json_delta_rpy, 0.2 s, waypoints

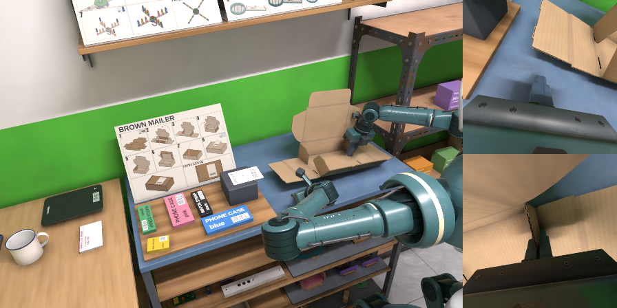R 606 24 806, 20 19 -96, 8 -98 -17, 3. L 429 335 805, 76 8 -64, 15 -99 5, 0. Base. Camera -456 748 1630, 82 -17 -54, -26 -96 -8

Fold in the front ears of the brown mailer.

{"right": {"position": {"x": 0.1, "y": -0.4, "z": -13.1}, "rotation": {"roll": 2.5, "pitch": 0.7, "yaw": 0.0}, "grip": 0.00}, "left": {"position": {"x": 2.5, "y": -0.2, "z": -0.9}, "rotation": {"roll": 0.0, "pitch": 0.1, "yaw": 0.0}}, "base": {"forward": -0.1, "left": 0.0, "turn_left": 0.0}}
